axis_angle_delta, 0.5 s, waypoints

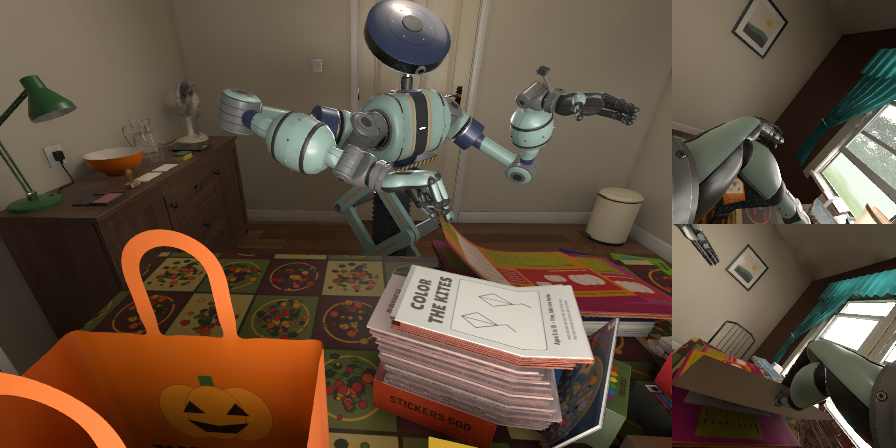R 452 -374 192, 60 18 -78, 71 33 62, 0, tips 15 39 126, 16 53 126, 6 45 63, -10 43 55. L 558 131 342, 66 -70 -28, -74 -66 -10, 96, tips 15 12 123, 21 -106 124, 4 -106 125, -13 -107 122. Camera 764 -913 476, -69 57 -45, 65 76 -3

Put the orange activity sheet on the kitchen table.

right position: 0.0 0.0 0.3; rotation: -0.57 0.80 0.19 0.4; gripper: 0.0; thumb: 0.1 1.5 -0.5; index: 0.2 -1.4 -0.5; middle: 0.0 0.0 0.0; ring: 0.0 0.0 0.0
left position: 0.0 0.0 0.0; rotation: -0.06 -0.61 -0.79 0.1
